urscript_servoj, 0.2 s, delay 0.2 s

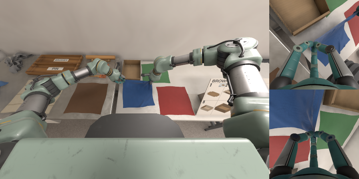R joints 92 28 -122 96 87 -59 117, 557 -138 914, 26 7 -96, 89 -39 21, 0, tips 0 -9 146, 6 5 147, -8 2 147. L joints 61 37 -77 90 -121 64 -60, 559 94 913, 20 -49 -85, -8 -87 49, 0, tips 0 6 148, 8 -6 149, -6 -3 149. Torso joints 472. Base. Head 0 57. Camera 97 0 1494, 54 0 -84, 0 -100 0
servoj([1.5973, 0.4814, -2.1343, 1.6762, 1.5162, -1.0273, 2.0410]) # right
rq_move(254) # right
set_thumb([0.000, -0.009, 0.146]) # right
set_index([0.006, 0.005, 0.147]) # right
set_middle([-0.008, 0.002, 0.147]) # right
servoj([1.0603, 0.6384, -1.3427, 1.5790, -2.1094, 1.1098, -1.0444]) # left
rq_move(255) # left
set_thumb([0.000, 0.006, 0.148]) # left
set_index([0.008, -0.006, 0.149]) # left
set_middle([-0.006, -0.003, 0.149]) # left
set_torso([0.472])
set_base([0.000, 0.000, 0.0000])
set_head([-0.0015, 0.9940])

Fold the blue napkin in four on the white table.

servoj([1.5266, 0.4561, -2.1218, 1.5757, 1.4310, -0.9791, 2.0188]) # right
rq_move(246) # right
set_thumb([0.000, 0.005, 0.139]) # right
set_index([-0.012, -0.007, 0.135]) # right
set_middle([0.011, -0.007, 0.135]) # right
servoj([1.0307, 0.5879, -1.3365, 1.4526, -2.0950, 1.0470, -1.1020]) # left
rq_move(228) # left
set_thumb([0.000, -0.011, 0.139]) # left
set_index([-0.014, 0.009, 0.134]) # left
set_middle([0.016, 0.009, 0.134]) # left
set_base([0.000, 0.000, 0.0001])
